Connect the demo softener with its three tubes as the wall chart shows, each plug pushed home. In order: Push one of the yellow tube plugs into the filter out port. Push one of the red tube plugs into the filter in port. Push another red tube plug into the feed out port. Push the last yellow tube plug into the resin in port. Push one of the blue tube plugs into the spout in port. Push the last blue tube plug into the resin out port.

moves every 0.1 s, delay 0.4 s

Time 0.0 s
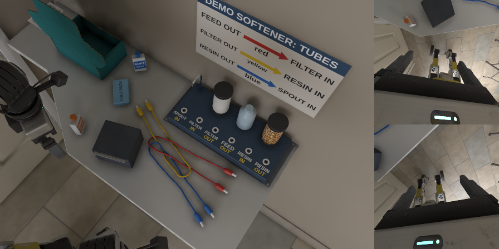C564 R464683256500600500554500416110e477644187 L417672326500600500554500416110e354628359

hold
B502500495
B507500483
B514500467
B520499453
R502501499 L502500500 B525498441
L502500499 B528498434
B529499431
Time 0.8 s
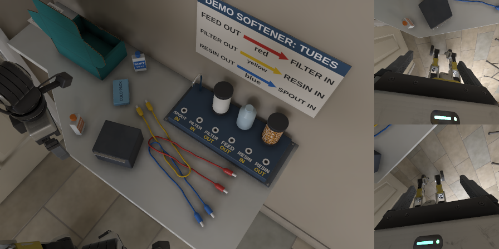C564 R467683253500600500550500413110e476644183 L423672324500600500550500413110e362628361

R500500500 B528499433
B526498439
B522498449
B516499462
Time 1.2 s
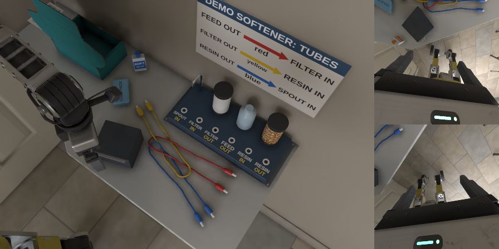C564 R478684238500600500532500405110e474644168 L450672317500600500533500405110e396628364

L498500501 B509500477
hold
R499499502
hold
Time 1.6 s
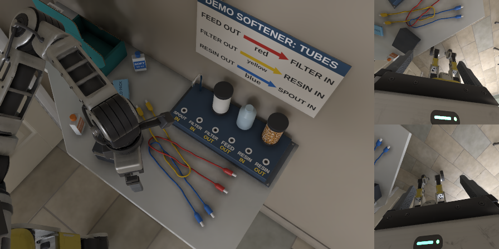C564 R486684224500600500517500401110e470644156 L470672307500600500517500402110e424628362

hold
hold
L501505503501496500460
L502511508501490499460
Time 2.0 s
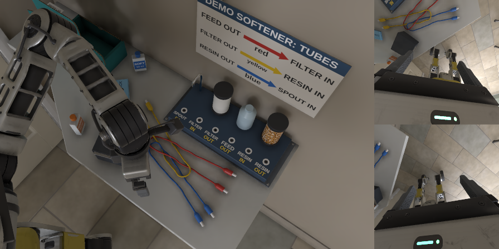C564 R485683224500600500516500401110e469644155 L470672306500600500516500401110e426628362

L503520514502482498460
L504527519503476497460
L505530522503472496460
L505529523503471495488e491509509
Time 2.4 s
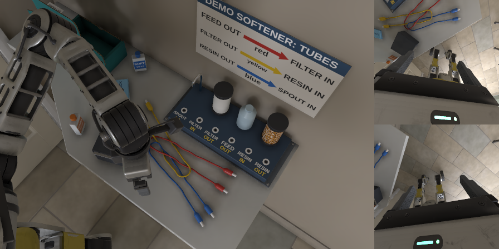C564 R486683224500600500516500401110e469644155 L471674308501600501523501403077e425629363

L504528523503470495500e491508508
L504526523503470495500e492508507
L503525522503470495500
L503523522502470494500
